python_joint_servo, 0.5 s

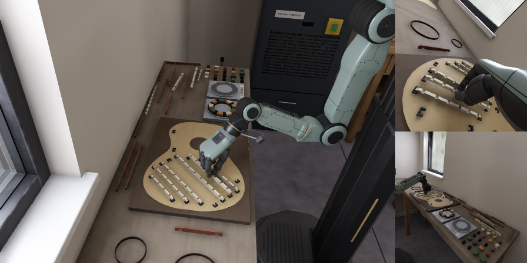R joints -18 -3 117 15 -76 -22, 498 206 51, 6 3 -100, 75 66 6, 0, tips 20 46 149, 22 66 151, 8 54 76, -14 51 67. Torso joints 723. Base. Camera 450 1018 865, 10 -78 -61, -98 -17 5
arm.servo_j([-0.309, -0.058, 2.048, 0.258, -1.328, -0.389])
arm.gripper.move(0.000)
arm.move_thumb(0.020, 0.046, 0.149)
arm.move_index(0.022, 0.066, 0.151)
arm.move_middle(0.008, 0.054, 0.076)
arm.move_ring(-0.014, 0.051, 0.067)
torso.move(0.723)
base.move(0.000, 0.000, 0.000)

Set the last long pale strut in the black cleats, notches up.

arm.servo_j([-0.315, -0.062, 2.037, 0.254, -1.312, -0.386])
arm.move_thumb(0.021, 0.055, 0.146)
arm.move_index(0.023, 0.058, 0.148)
arm.move_ring(-0.013, 0.051, 0.067)
